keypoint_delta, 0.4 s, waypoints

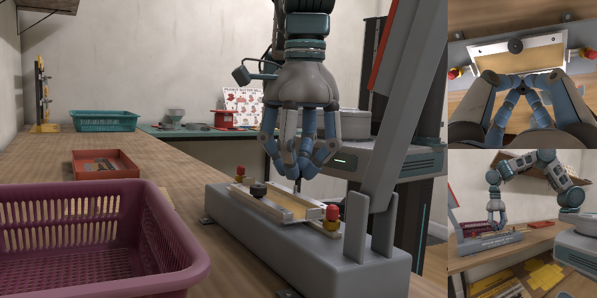R 116 110 564, 0 100 1, 50 0 87, 18, tips 0 -16 157, 18 0 157, 0 20 158, -19 0 157. Camera 230, 1 15 99, 100 -3 0

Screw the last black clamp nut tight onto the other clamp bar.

R500503500508500511493500486t500513493i484500491m498480489r520500489
